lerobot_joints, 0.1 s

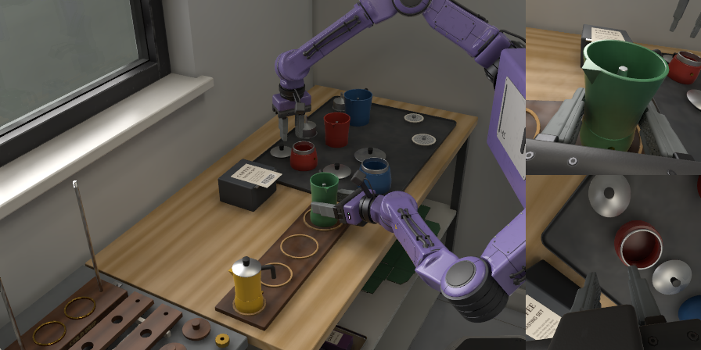R joints 129 21 9 75 -14 -63 90, 600 -360 124, 4 -9 -100, -91 -40 0, 36. L joints 52 27 90 104 -34 46 71, 517 -102 69, 73 -63 -26, -65 -76 0, 62. Torso joints 695. Camera 592 1180 940, 5 -85 -52, -100 -3 -5
{"right_j1.pos": 128.8, "right_j2.pos": 21.1, "right_j3.pos": 8.9, "right_j4.pos": 75.3, "right_j5.pos": -13.8, "right_j6.pos": -63.4, "right_j7.pos": 90.4, "right_grip.pos": 38, "left_j1.pos": 52.3, "left_j2.pos": 26.5, "left_j3.pos": 90.1, "left_j4.pos": 104.4, "left_j5.pos": -34.2, "left_j6.pos": 46.3, "left_j7.pos": 71.2, "left_grip.pos": 66, "t1.pos": 695.4}

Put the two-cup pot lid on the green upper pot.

{"right_j1.pos": 120.9, "right_j2.pos": 27.4, "right_j3.pos": 11.8, "right_j4.pos": 65.6, "right_j5.pos": -18.6, "right_j6.pos": -63.4, "right_j7.pos": 76.6, "right_grip.pos": 38, "left_j1.pos": 52.3, "left_j2.pos": 26.4, "left_j3.pos": 90.1, "left_j4.pos": 104.3, "left_j5.pos": -34.3, "left_j6.pos": 46.3, "left_j7.pos": 71.3, "left_grip.pos": 55, "t1.pos": 695.9}
